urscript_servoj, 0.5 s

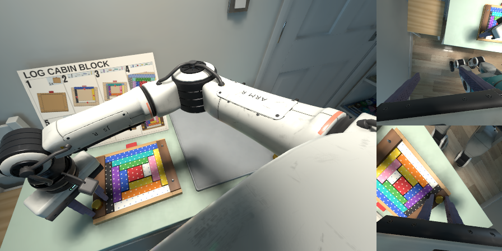R joints 81 -1 -94 85 -98 85 -121, 393 85 47, 0 0 -100, -46 89 0, 35. L joints 33 120 -10 124 126 -96 25, 260 402 307, 0 0 -100, 0 -100 0, 128. Torso joints 357. Base. Head -34 48. Camera 135 -44 524, 55 -38 -74, -56 -83 0
servoj([1.4163, -0.0262, -1.6390, 1.4748, -1.7191, 1.4891, -2.1068]) # right
rq_move(186) # right
servoj([0.5807, 2.0977, -0.1688, 2.1638, 2.1978, -1.6818, 0.4309]) # left
rq_move(0) # left
set_torso([0.357])
set_base([0.000, 0.000, 0.0000])
set_head([-0.5995, 0.8370])

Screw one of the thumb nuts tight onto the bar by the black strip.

servoj([1.4323, -0.0291, -1.6578, 1.4765, -1.7054, 1.4744, -2.4944]) # right
set_base([0.000, 0.000, 0.0001])
set_head([-0.5979, 0.8371])
